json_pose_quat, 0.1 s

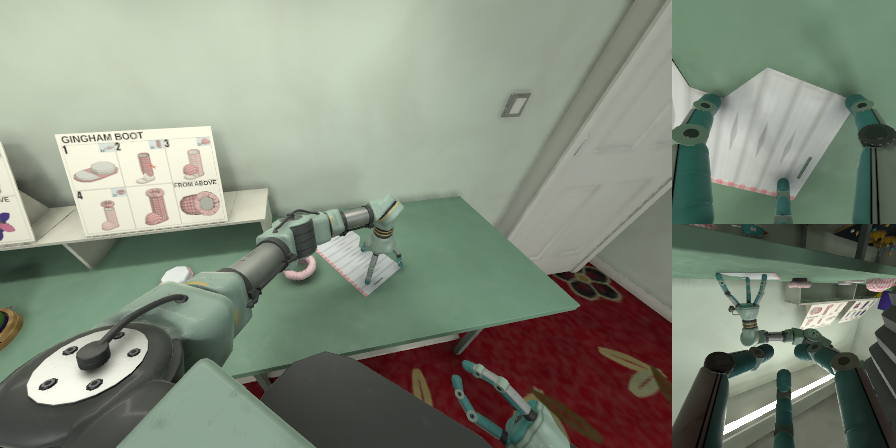R 354 -108 120, 35 94 0, -81 31 50, 28, tips 0 -22 147, 19 11 147, -19 11 146. L 615 173 13, 0 0 -100, 52 -86 0, 142, tips 0 82 147, 72 -42 146, -71 -42 146. Base. Head 30 40. Camera 98 42 631, 66 38 -64, 50 -87 0
{"right": {"position": [0.354, -0.108, 0.120], "rotation": [0.459, -0.239, 0.666, 0.538], "gripper": 0.028, "thumb": [0.000, -0.022, 0.147], "index": [0.019, 0.011, 0.147], "middle": [-0.019, 0.011, 0.146]}, "left": {"position": [0.615, 0.173, 0.013], "rotation": [0.000, 0.964, 0.267, 0.002], "gripper": 0.142, "thumb": [0.000, 0.082, 0.147], "index": [0.072, -0.042, 0.146], "middle": [-0.071, -0.042, 0.146]}, "base": [0.000, 0.000, 0.000], "head": [0.522, 0.699]}

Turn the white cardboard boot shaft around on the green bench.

{"right": {"thumb": [0.000, -0.022, 0.146], "index": [0.019, 0.011, 0.146], "middle": [-0.020, 0.011, 0.147]}, "left": {"position": [0.609, 0.130, 0.009], "rotation": [0.000, 0.922, 0.387, 0.002], "index": [0.071, -0.040, 0.147], "middle": [-0.070, -0.038, 0.147]}, "base": [0.000, 0.000, -0.001], "head": [0.520, 0.701]}
